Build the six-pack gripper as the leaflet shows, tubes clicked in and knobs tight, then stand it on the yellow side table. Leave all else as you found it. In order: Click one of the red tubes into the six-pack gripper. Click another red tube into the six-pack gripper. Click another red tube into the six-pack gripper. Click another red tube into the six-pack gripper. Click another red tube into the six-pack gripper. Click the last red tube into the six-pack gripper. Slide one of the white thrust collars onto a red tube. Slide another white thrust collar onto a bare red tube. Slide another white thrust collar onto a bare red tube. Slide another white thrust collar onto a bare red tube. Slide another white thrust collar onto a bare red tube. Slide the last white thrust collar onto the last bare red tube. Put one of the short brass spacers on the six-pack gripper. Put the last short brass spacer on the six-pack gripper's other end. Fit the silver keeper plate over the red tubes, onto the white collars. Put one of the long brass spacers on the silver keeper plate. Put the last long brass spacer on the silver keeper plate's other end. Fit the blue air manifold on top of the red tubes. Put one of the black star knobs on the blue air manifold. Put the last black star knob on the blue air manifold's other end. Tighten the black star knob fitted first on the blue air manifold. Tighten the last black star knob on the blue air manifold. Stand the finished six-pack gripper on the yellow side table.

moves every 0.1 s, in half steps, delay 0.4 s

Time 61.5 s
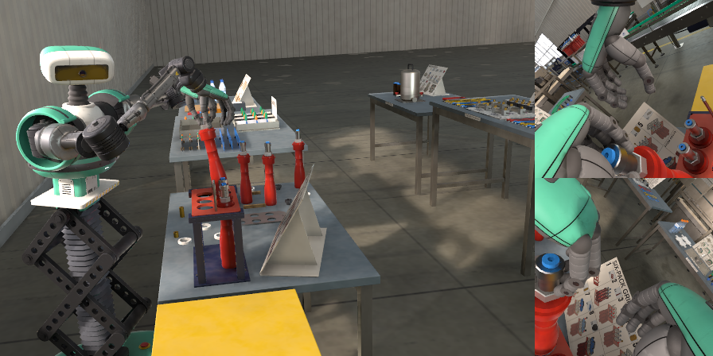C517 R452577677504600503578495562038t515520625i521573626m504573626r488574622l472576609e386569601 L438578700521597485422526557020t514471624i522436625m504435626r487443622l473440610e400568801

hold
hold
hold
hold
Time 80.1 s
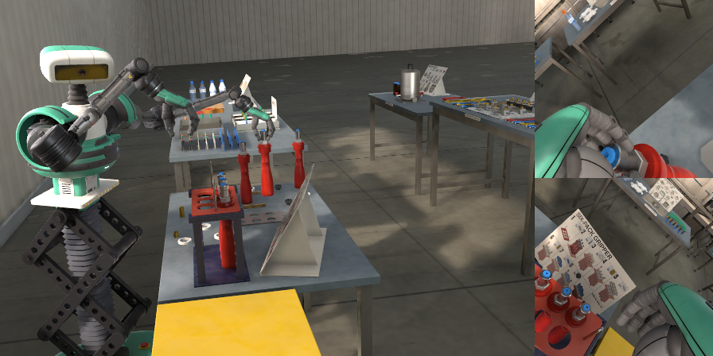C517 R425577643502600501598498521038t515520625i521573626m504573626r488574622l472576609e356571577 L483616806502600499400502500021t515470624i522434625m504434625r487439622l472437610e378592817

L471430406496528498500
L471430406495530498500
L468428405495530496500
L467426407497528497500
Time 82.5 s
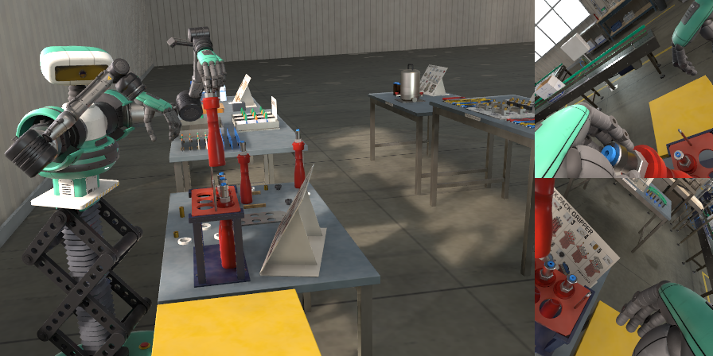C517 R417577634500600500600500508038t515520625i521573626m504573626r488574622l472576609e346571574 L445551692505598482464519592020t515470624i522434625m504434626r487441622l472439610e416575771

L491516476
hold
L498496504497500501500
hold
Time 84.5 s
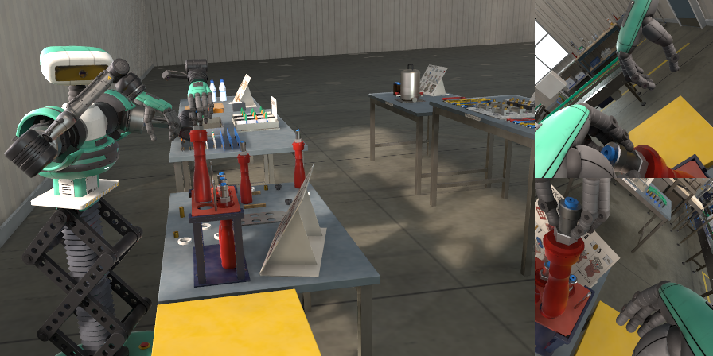C517 R417577634500600500600500508038t515520625i521573626m504573626r488574622l472576609e346571574 L437573671504596473486527595020t515469624i522434625m504434626r487441622l472439610e416593763

L497508516
L496504518
L498504505504500502500
L500506489508500501500
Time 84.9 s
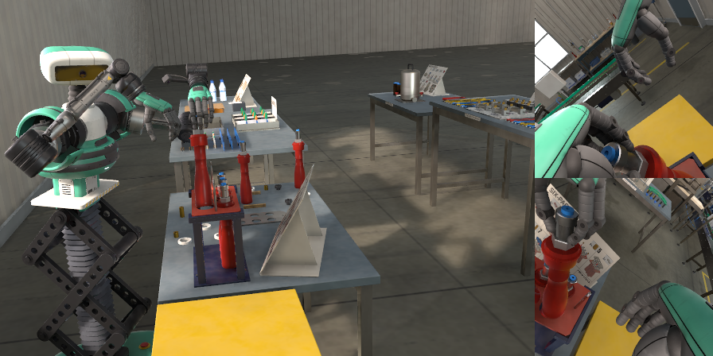C517 R417577634500600500600500508038t515520625i521573626m504573626r488574622l472576609e346571574 L437578672504596473486527595020t515470624i522434625m504435626r487441622l472439610e415596764

L502506475511500500500
L504508471511500500500
L502502481506500501500
hold
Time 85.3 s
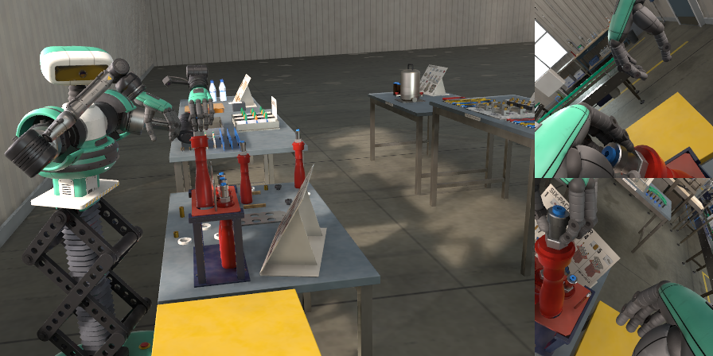C517 R417577634500600500600500508038t515520625i521573626m504573626r488574622l472576609e346571574 L437579673504597476486525596020t515470624i522434625m504435626r487441622l472439610e415596765

hold
hold
hold
L498498499
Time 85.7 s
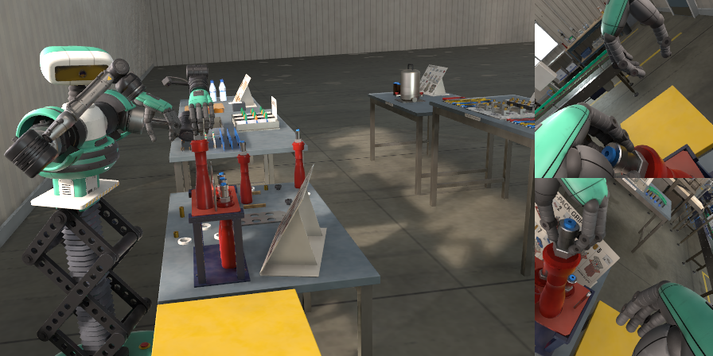C517 R417577634500600500600500508038t515520625i521573626m504573626r488574622l472576609e346571574 L438581669503598481486519597020t515470624i522434625m504435626r487441622l472439610e416594761

hold
hold
hold
L502520475510500502500
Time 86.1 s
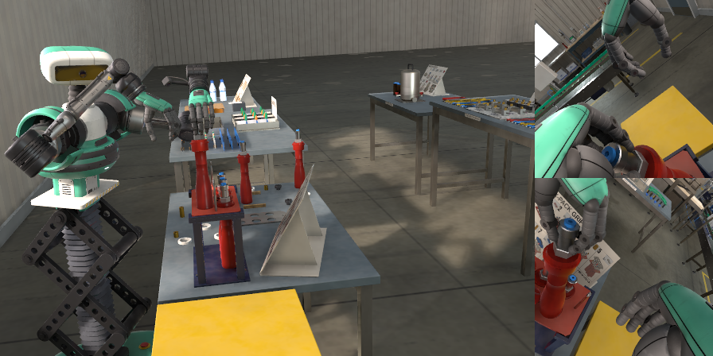C517 R417577634500600500600500508038t515520625i521573626m504573626r488574622l472576609e346571574 L438581669503598480486520597020t515470624i522434625m504435626r487441622l472439610e416594761

L506544452519500502500
L506570446521500503500
L505582459514500502500e496514479
L502594477508500501500
L500598489504500500500
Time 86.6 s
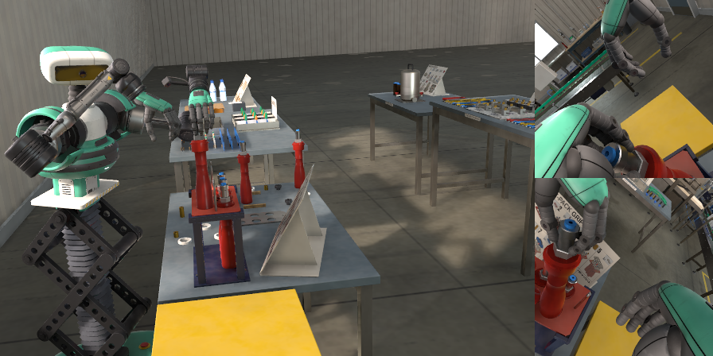C517 R417577634500600500600500508038t515520625i521573626m504573626r488574622l472576609e346571574 L438583667502599485485516598020t515470624i522434625m504435626r487441622l472439610e417593757

L499600497
L498596499
L497582501
L497562501
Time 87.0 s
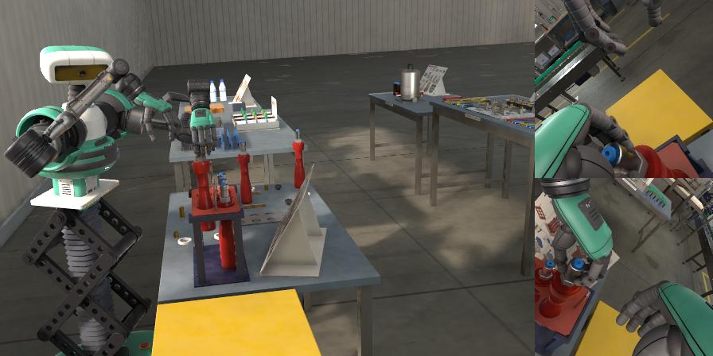C517 R418577634500600500600500508038t515520625i521573626m504573626r488574622l472576609e346571574 L439598659501600494485506599020t515470624i522434625m504435626r487441622l472439610e416596754

L499532502
hold
L500496500
hold
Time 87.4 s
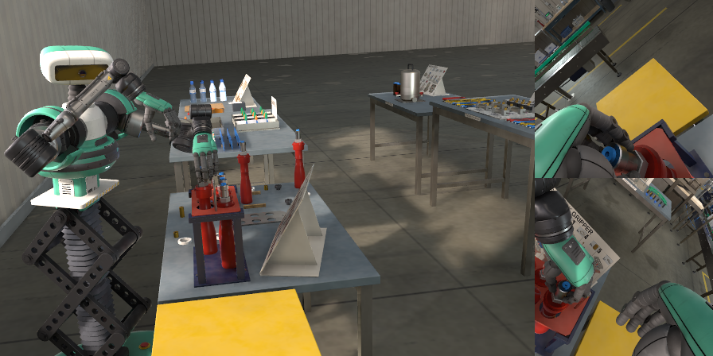C517 R417577634500600500600500508038t515520625i521573626m504573626r488574622l472576609e346571574 L439618659501600495485505599020t515470624i522434625m504435626r487441622l472439610e412606757

hold
hold
hold
L499494502
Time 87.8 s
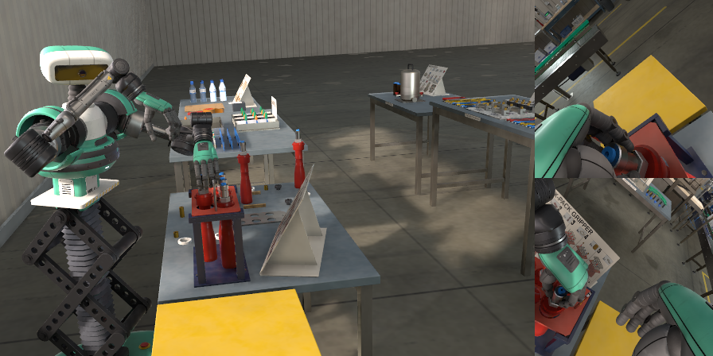C517 R417577634500600500600500508038t515520625i521573626m504573626r488574622l472576609e346571574 L439622659501600495485505599020t515470624i522434625m504435626r487441622l472439610e411608758

hold
L501496503
hold
hold
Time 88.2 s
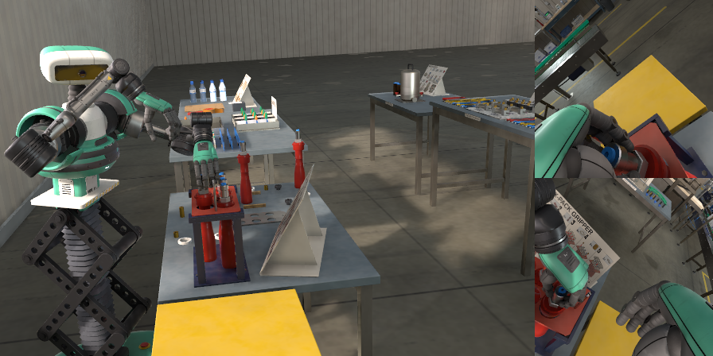C517 R417577634500600500600500508038t515520625i521573626m504573626r488574622l472576609e346571574 L439622659501600495485505599020t515470624i522434625m504435626r487441622l472439610e411608758

hold
L498504499
L500514500
L500518500
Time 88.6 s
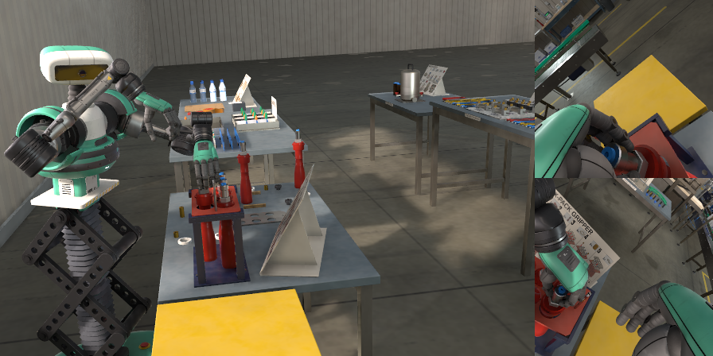C517 R417577634500600500600500508038t515520625i521573626m504573626r488574622l472576609e346571574 L439622660501600495485505599020t515470624i522434625m504435626r487441622l472439610e411608758

L500516500
L498510499
hold
hold
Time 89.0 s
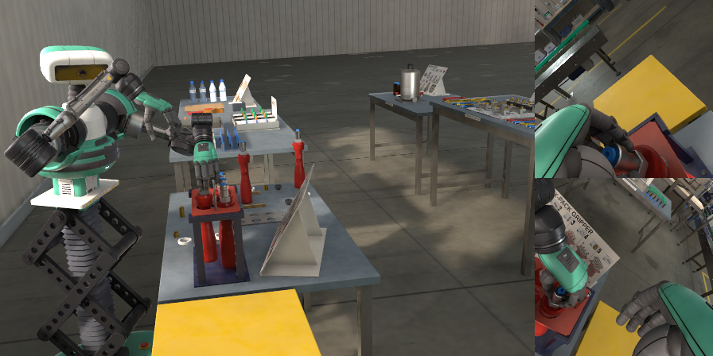C517 R417577634500600500600500508038t515520625i521573626m504573626r488574622l472576609e346571574 L439624659501600495485505599020t515470624i522434625m504435626r487441622l472439610e411609759

hold
L499512502t503469487i498520493m500513494
L499526502t503467486i498521492
L499534502
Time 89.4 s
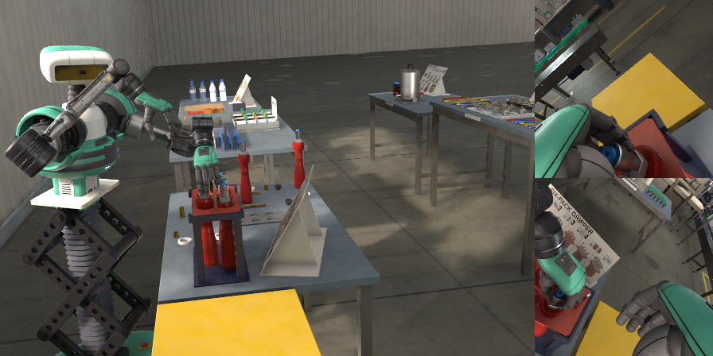C517 R417577634500600500600500508038t515520625i521573626m504573626r488574622l472576609e346571574 L439626659501600495485505599020t515470624i522434625m504435626r487441622l472439610e410610759

L500528500m501513494
L500526500
L499532502502500501500t502470487m502514494
L499534502
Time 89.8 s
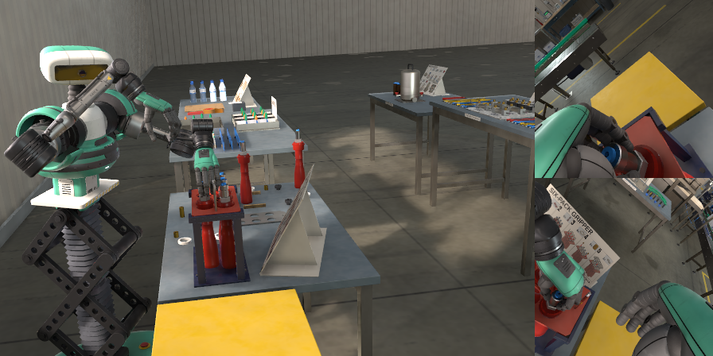C517 R417577634500600500600500508038t515520625i521573626m504573626r488574622l472576609e346571574 L439629660501600495485505599020t515470624i521435625m504435626r487441622l472439610e410611759

Lt504468485i499521493m501512496
Lt504465483i499522492m501513495
L499528502t504464482i499523492
L499508502t505464482
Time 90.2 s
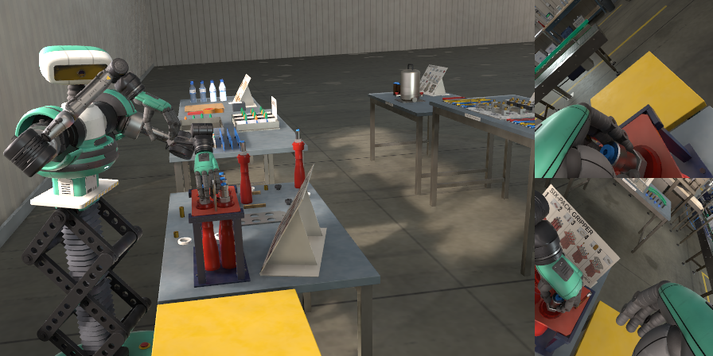C517 R417577634501600500600499508038t515520625i521573626m504573626r488574622l472576609e346571574 L439631659502600493485507599019t515468623i521434625m504434625r487441622l472439610e409612760

L500490500m501514495
L500486500
hold
Lt504466484i499523492m501513495
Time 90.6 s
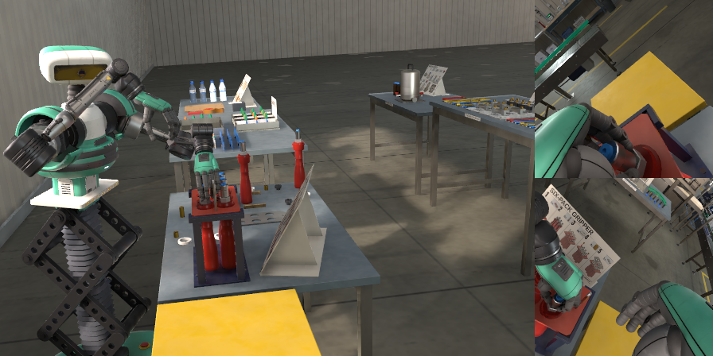C517 R417577634500600500600500508038t515520625i521573626m504573626r488574622l472576609e346571574 L439631659502600494485506599019t515467623i521433626m503433626r487441622l472439610e409612760

Lt503468485i499522492
Lt503470486i500521492m501512495
L500492500t501484495i500511497m501506498
Lt500499500i499500500m501500500
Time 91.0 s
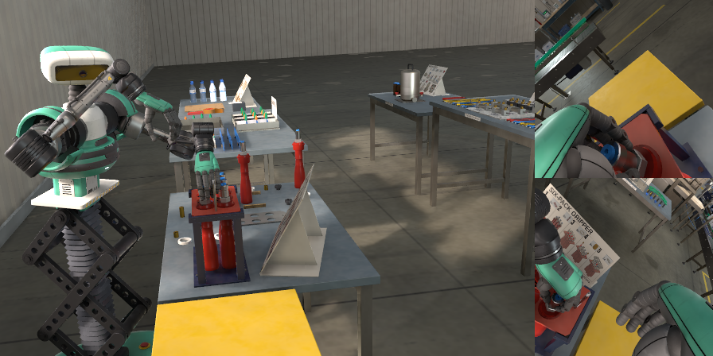C517 R418577634500600500600500508038t515520625i521573626m504573626r488574622l472576609e346571574 L439631659501600495486505599019t516468623i521433626m503434626r487441622l472439610e409612759

Lt500501500i499499500m500499500r500499500l500499500
Li499498500m500498500r500498500l500498500
Lt500501500i500498500m500498500r500497500l500497500
Lt500502500i500497500m500497500r500496500l500496500
Lt500510500i500493499m500493499r500488500l500490500
Li500495499m500495499r500490500l501490500
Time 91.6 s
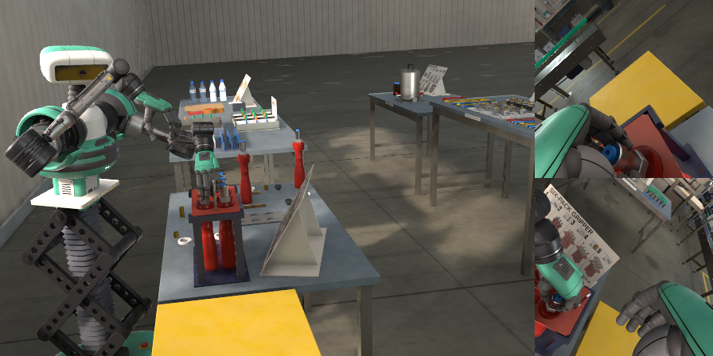C517 R417577634500600500600500508038t515520625i521573626m504573626r488574622l472576609e346571574 L440630659501600495485505599023t516470624i521431626m504432626r487441622l472439610e409611759

Li500498499m500498499r500491500l500490499
Lt499502500i500501500
L499482502m501501500l500498500
L499448502
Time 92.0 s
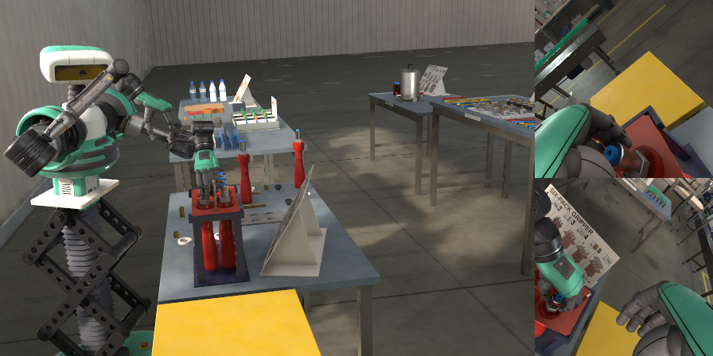C517 R417577634500600500600500508038t515520625i521573626m504573626r488574622l472576609e346571574 L439630659501600495485505599034t516475624i521426626m503427626r487432622l472431610e410611759

L501420513i500501500
L504410537e518458514
L508418567e510462542
L511432590500498500500
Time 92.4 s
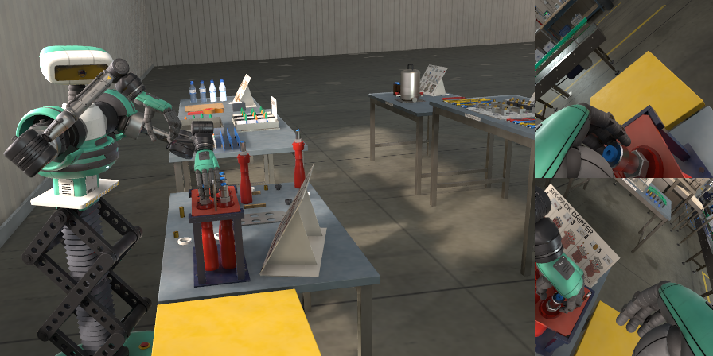C517 R417577634500600500600500508038t515520625i521573626m504573626r488574622l472576609e346571574 L439628660501600495485505599038t515480624i521426625m504427625r487426622l472424609e410610759

L512454606502496501500
L515474616501494503500
L516486618501494503500
L515494620502492501500
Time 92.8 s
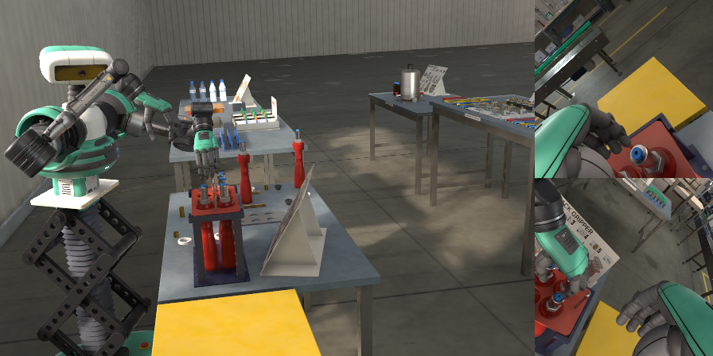C517 R417577634500600500600500508038t515520625i521573626m504573626r488574622l472576609e346571574 L440611668501600495485505599038t515479624i521427625m504427625r487426622l473424610e412603766

L515498620502492501500
L517500621501492503500
L517500619501490503500
L517500619504490502500
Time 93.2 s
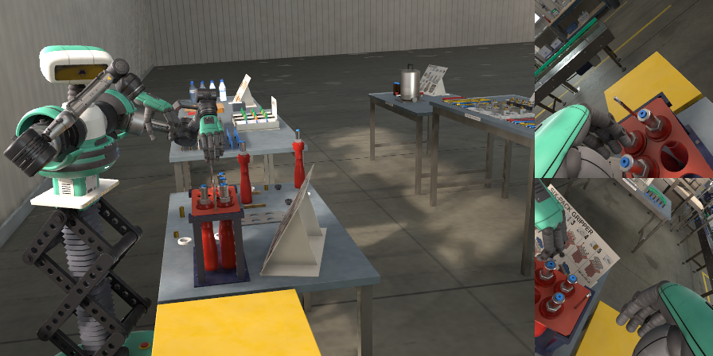C517 R417577634500600500600500508038t515520625i521573626m504573626r488574622l472576609e346571574 L443605691501600495481505598038t515479624i521427625m504427625r487426622l473424610e407602782

L517500619504490502500
L517500621502492501500
L515500620501492503500
L515498620502492501500
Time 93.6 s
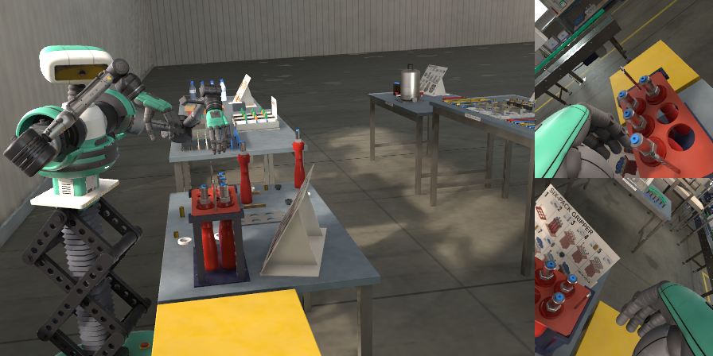C517 R417577634500600500600500508038t515520625i521573626m504573626r488574622l472576609e346571574 L446605712501600495476505597038t515479624i521427625m504427625r487426622l473424610e400602795

L517498619502490501500e445466550
L517498619502490501500
L517498619502490501500
L516498618502490501500
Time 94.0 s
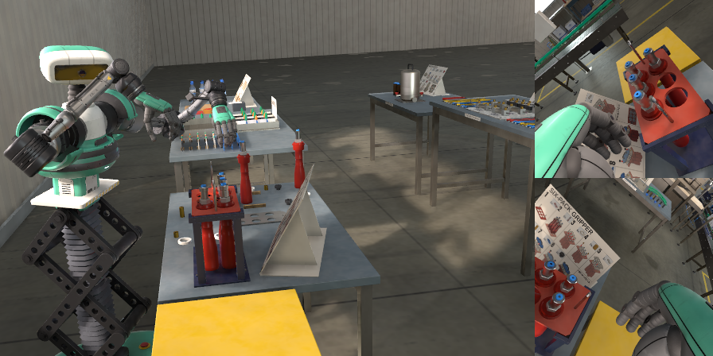C517 R417577634500600500600500508038t515520625i521573626m504573626r488574622l472576609e346571574 L449605738501600496469504595038t515479624i521427625m504427625r487426622l473424610e386597810

L516498618502490501500
L516498618502492501500
L516500618502490501500
L516502618502490501500
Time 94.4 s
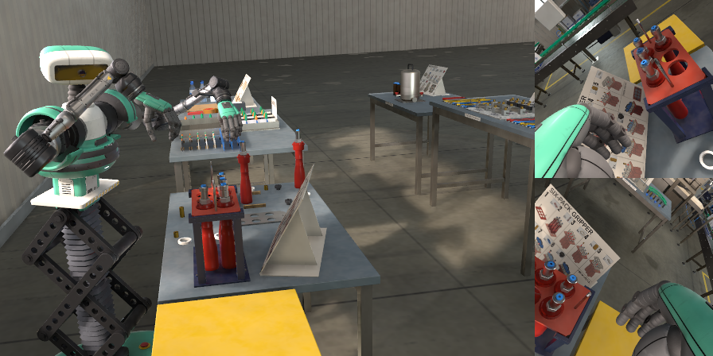C517 R417577634500600500600500508038t515520625i521573626m504573626r488574622l472576609e346571574 L453604762501600497463503593038t515479624i521427625m504427625r487426622l473424610e376590818

L517502619504488502500
L517504619504486502500
L518506617504484502500
L518508617504484502500
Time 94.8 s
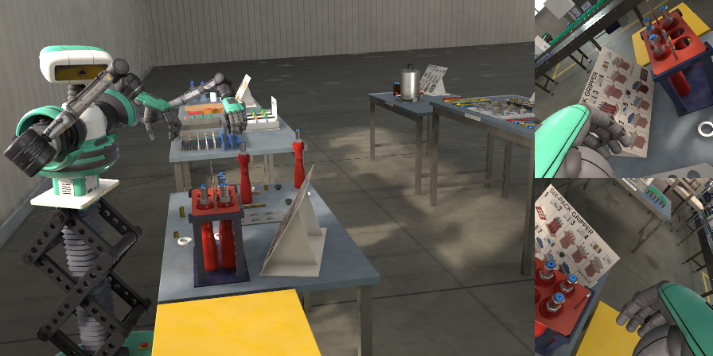C517 R417577634500600500600500508038t515520625i521573626m504573626r488574622l472576609e346571574 L456604786501600497457503590038t515479624i521427625m504427625r487426622l473424610e371586821

L521508616504484502500
L521508616504482500500
L517522599504484502500
L512542571504488502500
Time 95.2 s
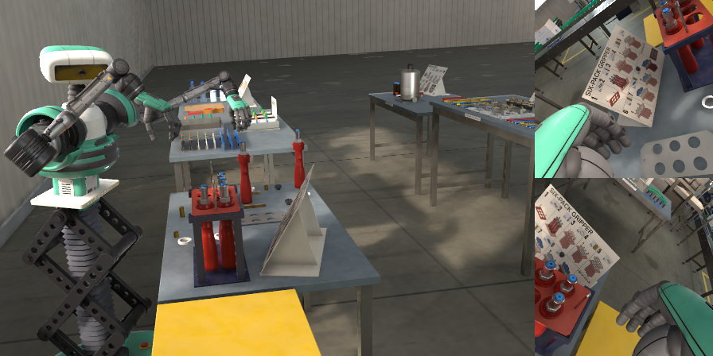C517 R417577634500600500600500508038t515520625i521573626m504573626r488574622l472576609e346571574 L459605810500600498448502586038t515479624i521427625m504427625r487426622l473424610e374587820

L506546540
L504528517
hold
hold
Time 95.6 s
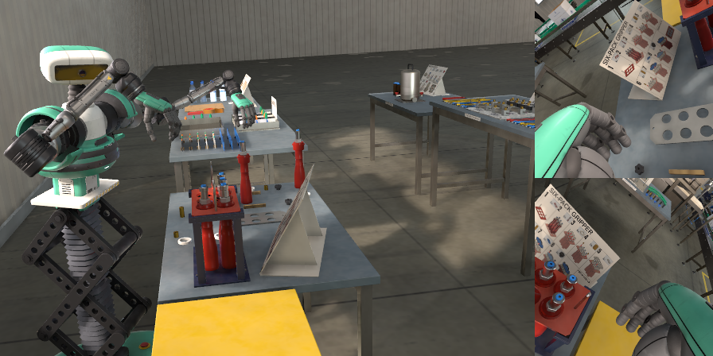C517 R417577634500600500600500508038t515520625i521573626m504573626r488574622l472576609e346571574 L462609832500600498439501579038t515479624i521427625m504427625r487426622l473424610e382586816

hold
L490536502t500504500i500497500m500497500r500496500l500496500
L482572505500498500500t500505500i500495500m500495500r500495499l500495500
L482586507e457522518
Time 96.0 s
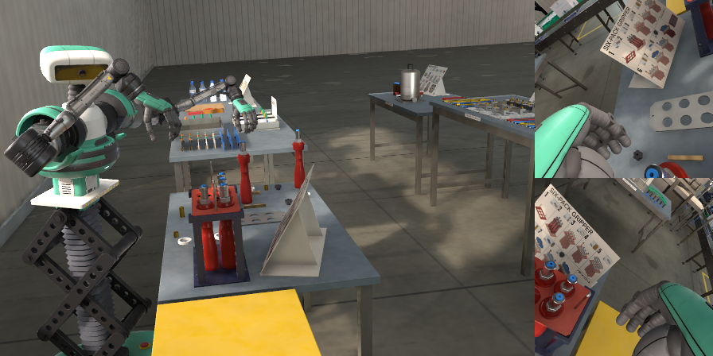C517 R417577634500600500600500508038t515520625i521573626m504573626r488574622l472576609e346571574 L463614835500600500438500578038t515479624i521427625m504427625r487426622l473424610e383587815

L491574505r500498500e474514510
L497560501
L501550498
L501528498
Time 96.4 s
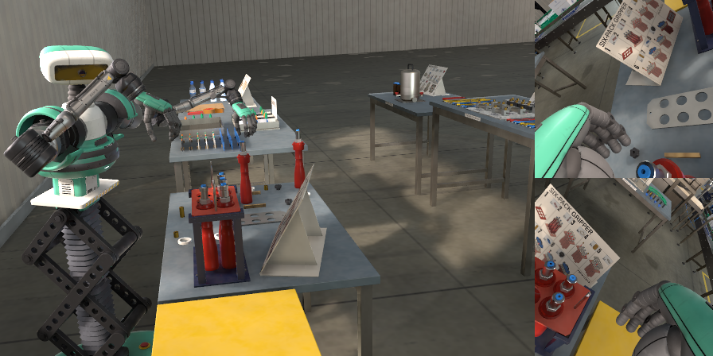C517 R417577634500600500600500508038t515520625i521573626m504573626r488574622l472576609e346571574 L461622835499600500437499578045t515483624i521423625m504423625r487423622l472420610e377590818

hold
hold
hold
hold
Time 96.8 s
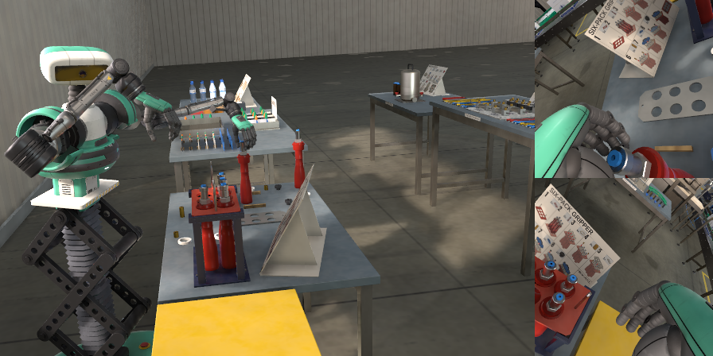C517 R417577634500600500600500508038t515520625i521573626m504573626r488574622l472576609e346571574 L460634836500600500437500578047t515484624i521422625m504422625r487421622l472419610e376592818

L502502501t500494501i500505500m500506500r500506500l500504500
Lt500489501i500511500m500511500r500512500l500510500
Lt500488500i500512500m500512500r500512500l500510500
L501500498t500488500i500512500m500512500r500512500l500510500
Lt501496499i500501500m500501500r500505500l500507500
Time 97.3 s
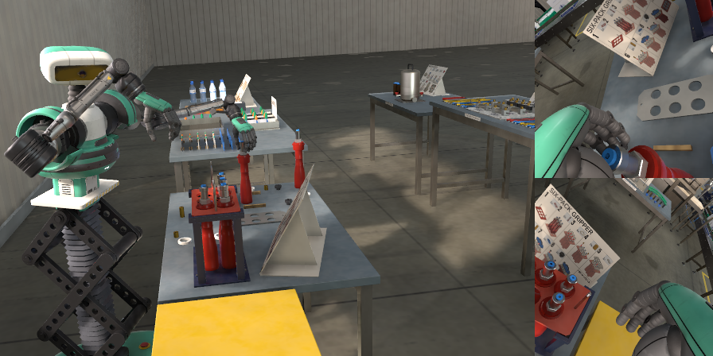C517 R417577634500600500600500508038t515520625i521573626m504573626r488574622l472576609e346571574 L460634836500600500437500578047t515484624i521422625m504422625r487421622l472420610e376592818

Lt501489497i500504499m500501499r500503500
Lt502480493i500508497m500503498
Lt502476492i500513496m500506497
Lt502479493m500507497
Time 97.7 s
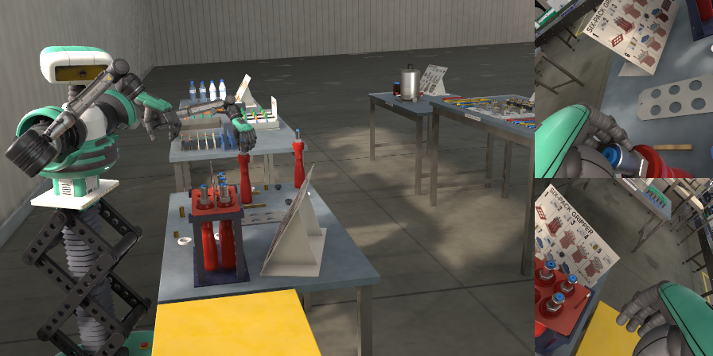C517 R417577634500600500600500508038t515520625i521573626m504573626r488574622l472576609e346571574 L461635836500600500437500578024t515473625i521434626m504435626r487436622l472431610e376593818

Lt502478492i499515495m500509497r500502500l500503500
hold
L500498500
L500488500
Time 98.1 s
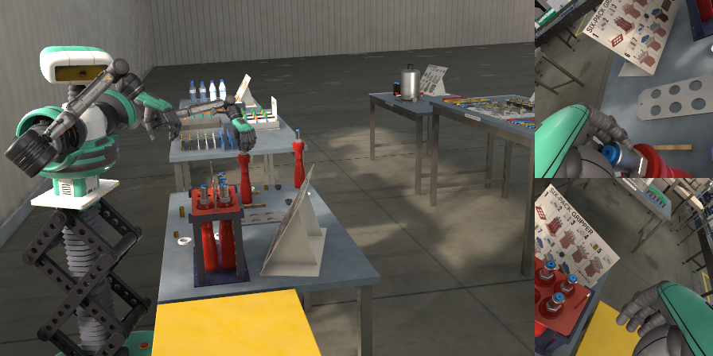C517 R417577634500600500600500508038t515520625i521573626m504573626r488574622l472576609e346571574 L461635836500600500437500578021t515469624i522433625m504434625r487437622l472435610e376593818

L499472497
L498444490497502501500
L493422475494504504500
L486428443488508508500
L476450411483512514500
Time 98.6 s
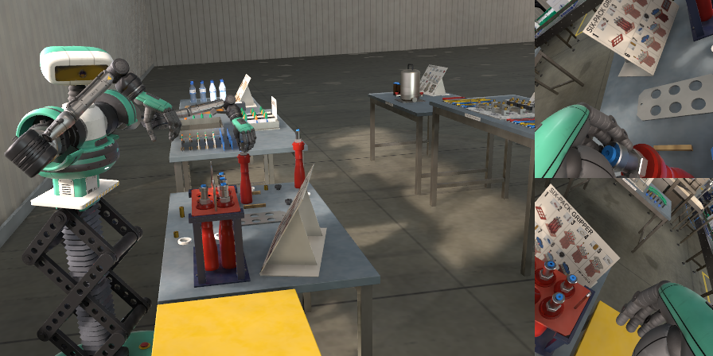C517 R417577634500600500600500508038t515520625i521573626m504573626r488574622l472576609e346571574 L461634836499600500437500578021t515469624i521433625m504434625r487439622l472438610e376592818

L471468393477514518500
L471470391477514518500
L473472392474514519500e493502501
L473470392474514519500e499508497
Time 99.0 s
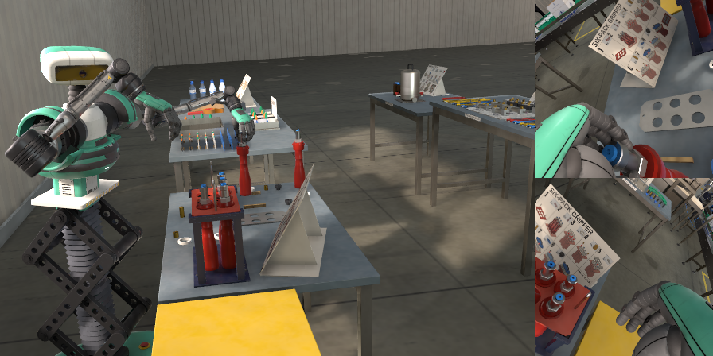C517 R417577634500600500600500508038t515520625i521573626m504573626r488574622l472576609e346571574 L459622828496600495440502580021t515469624i521433625m504434625r487439622l472438610e375590819

L473470392474514519500e504512495
R498500499 L472472389477514518500e505516493
L472472389477514518500e509522491
L474470390474514519500e515524487
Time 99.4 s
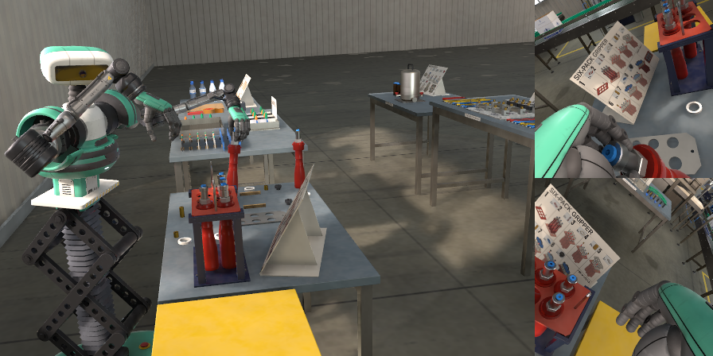C517 R417577634500600500600500508038t515520625i521573626m504573626r488574622l472576609e346571574 L453616806482596481448507585021t515469624i521433625m504434625r487439622l472438610e373590820

L474474390474514519500e517526486
L474472390474514519500
L474472390475514517500
L476468391477514518500
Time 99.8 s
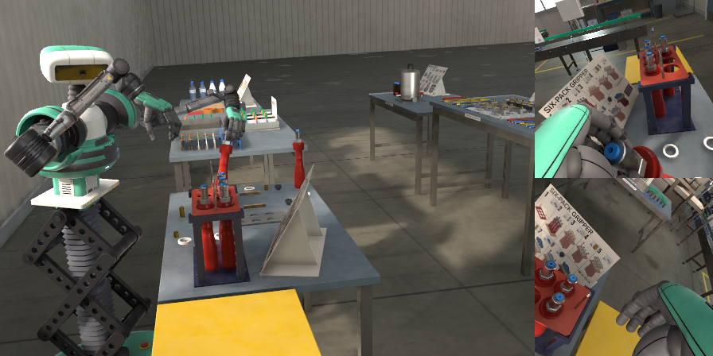C517 R417577634500600500600500508038t515520625i521573626m504573626r488574622l472576609e346571574 L447611784468590469455515588021t515469624i521433625m504434625r487439622l472438610e375594818

L476466391480514515500
L479462390482512512500
L482454392487510505500
L485448395490508502500e539510467
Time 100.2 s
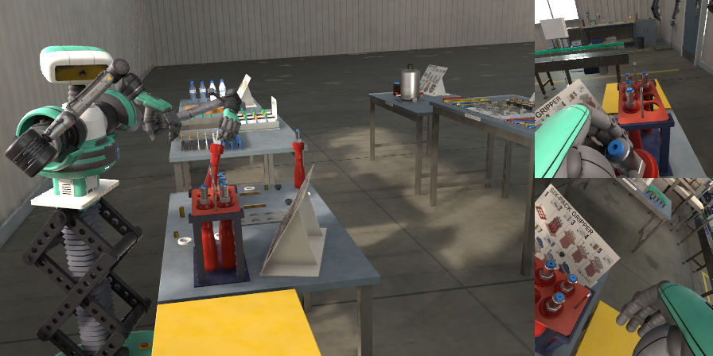C517 R417577634500600500600500508038t515520625i521573626m504573626r488574622l472576609e346571574 L441605762454579459462524589021t514469624i521433625m503434625r487439622l472438610e379600814

L486440398496506494500
L489434401501504487500
L492426405505502478500
L495422408508500471500t501480493i499517495
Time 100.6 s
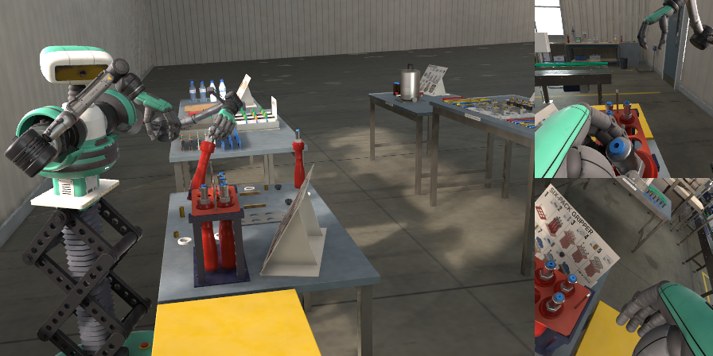C517 R417577634500600500600500508038t515520625i521573626m504573626r488574622l472576609e346571574 L437598740446572456468530590021t514469624i521433625m503435625r487439622l472438610e387605807

L494420414511498465500
L494418419510496463500t498481494i500520494
L493418422511496461500
L493422422511496461500
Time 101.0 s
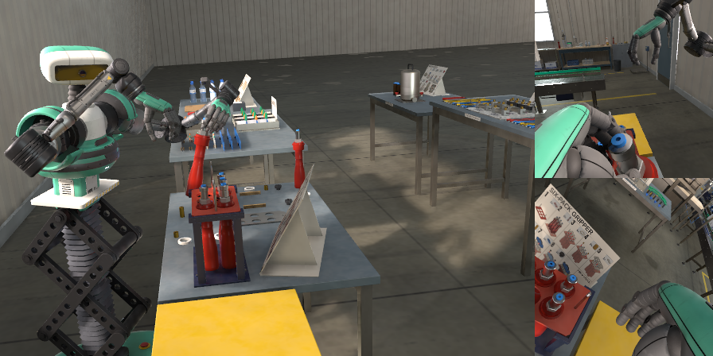C517 R417577634500600500600500508038t515520625i521573626m504573626r488574622l472576609e346571574 L435585721452578461474530592021t517468623i521431626m503434625r487439622l472438610e398601798

L494424425513496460500t502477492i499514496m501506498
L495428428512496462500t505475491i499512496
L494444434511496465500
L496468446508498471500
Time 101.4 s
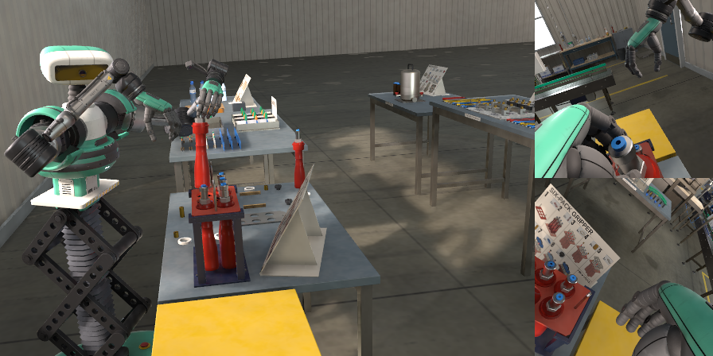C517 R417577634500600500600500508038t515520625i521573626m504573626r488574622l472576609e346571574 L435570705474591468480527594021t513471624i521436625m504436625r487439622l472438610e408590787

L498488469504498480500
L500496489t504477492i499514495
hold
hold
